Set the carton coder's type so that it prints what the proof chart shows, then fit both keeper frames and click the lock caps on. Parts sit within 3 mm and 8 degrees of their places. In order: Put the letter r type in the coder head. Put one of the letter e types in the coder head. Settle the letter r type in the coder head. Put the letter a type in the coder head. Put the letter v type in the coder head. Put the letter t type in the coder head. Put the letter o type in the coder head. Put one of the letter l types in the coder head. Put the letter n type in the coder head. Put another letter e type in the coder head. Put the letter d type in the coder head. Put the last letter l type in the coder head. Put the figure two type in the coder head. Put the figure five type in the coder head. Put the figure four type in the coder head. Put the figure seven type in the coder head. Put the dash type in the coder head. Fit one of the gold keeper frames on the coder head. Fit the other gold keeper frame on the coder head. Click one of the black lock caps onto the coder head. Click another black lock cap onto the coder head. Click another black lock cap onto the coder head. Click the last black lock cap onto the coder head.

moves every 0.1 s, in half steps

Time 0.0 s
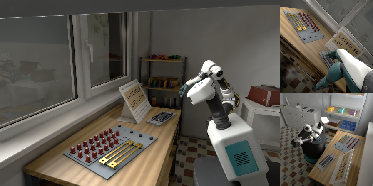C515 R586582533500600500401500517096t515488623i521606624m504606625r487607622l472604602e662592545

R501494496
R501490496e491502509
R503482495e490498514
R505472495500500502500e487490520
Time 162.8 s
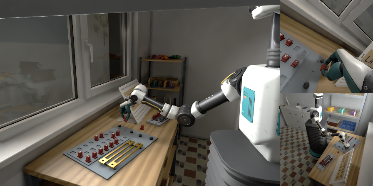C515 R481619528500600501419499558006t515530624i516558625m506544570r490541562l479540555e569595478

R612492575
R608492577
R605494580
R603494582
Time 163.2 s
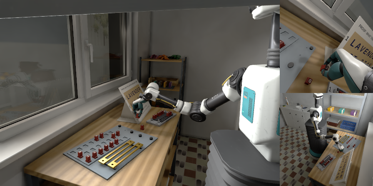C515 R501619543500600501419499558006t515530624i516558625m506544570r490541562l479540555e591593495

R601492584498502500500
R598492587
R596492589500502500500
R592492592
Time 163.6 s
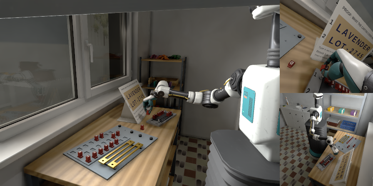C515 R519618559500600500419500559006t515530624i516558625m506544570r490541562l479540555e613577510

R591490596
R589490598
R587490600
R585490599500502500500
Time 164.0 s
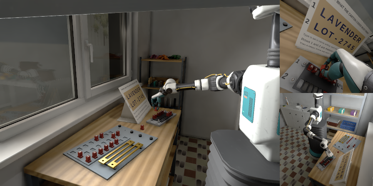C515 R536618577500600500419500559006t515530624i516558625m506544570r490541562l479540555e622554518

R585490599
R579496587
R564504565
R544514540
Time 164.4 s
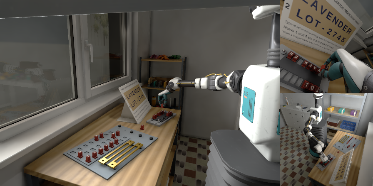C515 R550618595500600499420500560006t515530624i516558625m506544570r490541562l479540555e619557518

R523520517502500500500
R510520501
R503514495
R503506493
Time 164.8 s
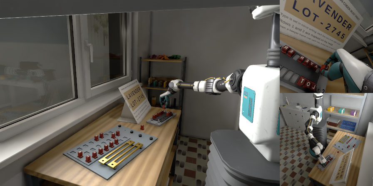C515 R553622598500600500420500560006t515530624i516558625m506544570r490541562l479540555e616562517

hold
hold
hold
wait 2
R503494492
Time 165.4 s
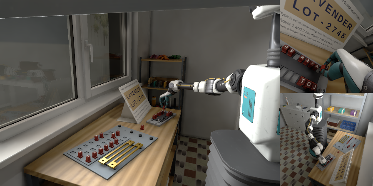C515 R553623598500600500420500560006t515530624i516558625m506544570r490541562l479540555e616563516

hold
R503494492
hold
hold
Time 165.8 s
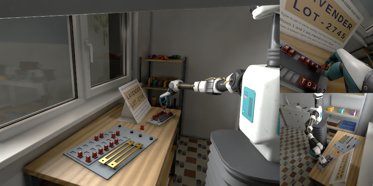C515 R553622597500600500420500560006t515530624i516558625m506544570r490541562l479540555e617562517

hold
R501510496500500498500
R499526494497500496500
R499534492
R499528492
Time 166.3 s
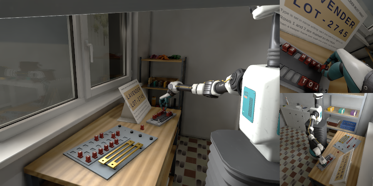C515 R552627597501600499420502560006t515530624i516558625m506544570r490541562l479540555e612567515

R503518493
R503514493
R503508495
R501506496
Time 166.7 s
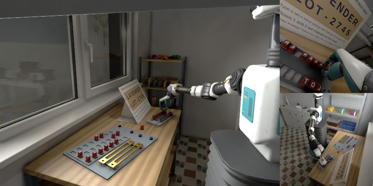C515 R552631597502600499420502560006t515530624i516558625m506544570r490541562l479540555e610569514

R501502496
R501500496
hold
R503496493
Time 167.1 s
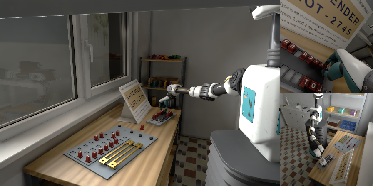C515 R552632597501600499420502560006t515530624i516558625m506544570r490541562l479540555e608570514

hold
hold
hold
R503494493t501502500i500499500
R503492493t500500501i500500501
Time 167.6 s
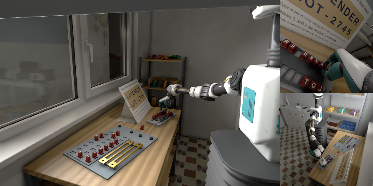C515 R552632597502600499420502560006t515530624i516558625m506544570r490541562l479540555e608570514

Rt500498500i500502500
R501490494t500496499i500504499
R501478494t500489499i499513499m500500501r500500501l500500501
R501464492i499513500m500500502r500500502l500500502
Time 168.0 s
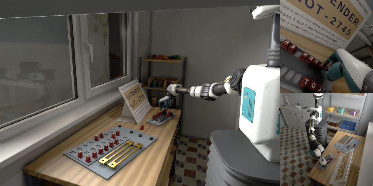C515 R552631597502600499420502560012t515526624i516563625m506544570r490541562l479540555e609569514

R493448479t500495500l500499503
R478444459m500500502r500500502
R455456430502500500500m500500502r500500502
R440476406l500500501
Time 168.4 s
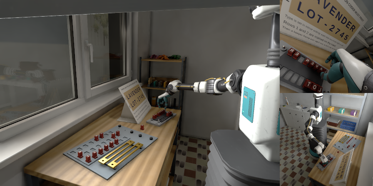C515 R548622592502600500420502560022t515521624i515573626m506544572r490541564l479539558e619561517

R429492387m500500502r500500502l500500501
R429496385
R426498383498500502500
R429498387
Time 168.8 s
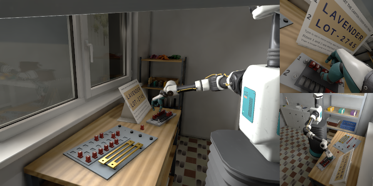C515 R534622571502600500420502559022t515521624i515573626m507544574r490541566l478539559e623557517

R427498387
R427496389
R425496388
R423496388500498500500
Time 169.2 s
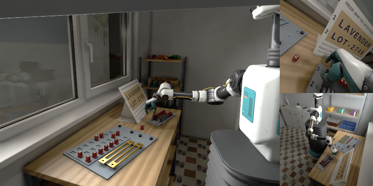C515 R520622551501600500420501560022t515521624i515573626m507544574r490541566l478539559e616579510

R423496388
R425498388500498500500
R427498387
R427498387
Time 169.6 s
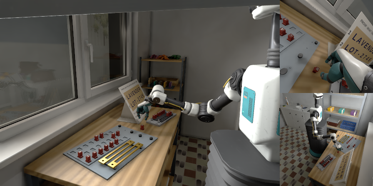C515 R506621531501600500419501559022t515521624i515573626m507544574r490541566l478539559e598598493

R425498388
R425498388500498500500
R425498390
R425496388
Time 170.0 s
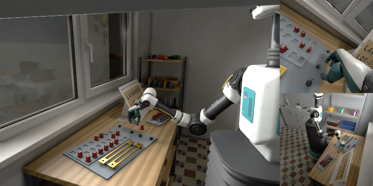C515 R491621510501600499419501558022t515521624i515573626m507544574r490541566l478539559e580606472

R427496389
R427496387
R427496389500498502500
R427498389
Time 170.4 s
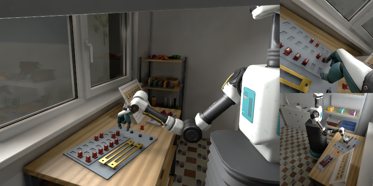C515 R477621490501600499419501558022t515521624i515573626m507544574r490541566l478539559e566605451

R427498389
R425496388
R425494388
R425496390
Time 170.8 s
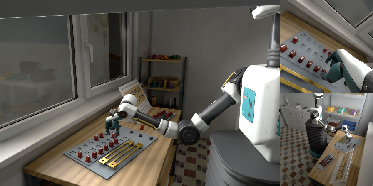C515 R463621469500600499418501558022t515521624i515573626m507544574r490541566l478539559e556598435

R428498391
R430498393
R440502408
R455508428
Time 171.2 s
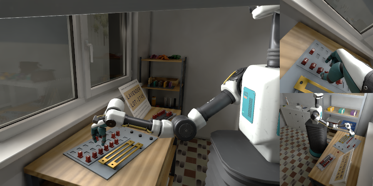C515 R449622450500600500418501558022t515521624i515573626m507544574r490541566l478539559e547587425

R476516457
R489520479500500502500
R499518494
R502512498
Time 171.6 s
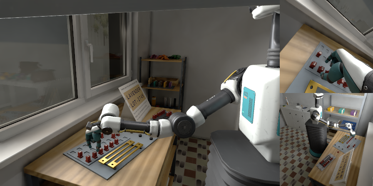C515 R445625445500600500418500558022t515521624i515573626m507544574r490541566l478539559e545584424

hold
R502500500
hold
hold
hold
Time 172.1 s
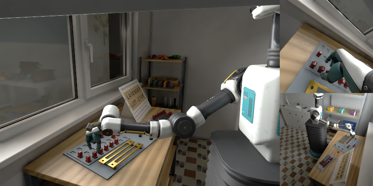C515 R445626445500600500418500558022t515521624i515573626m507544574r490541566l478539559e546584424

hold
hold
R502498500
R502498502
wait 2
R502496498
hold
R502504498t500504500i500494500
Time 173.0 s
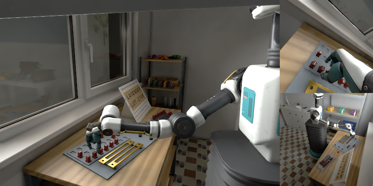C515 R445627445500600500418500558022t515521624i515573626m507544574r490541566l478539559e546584424

R502520498
R502534500i500494500
R504534499t500503501i500494500
R502522500t500503500i500494500
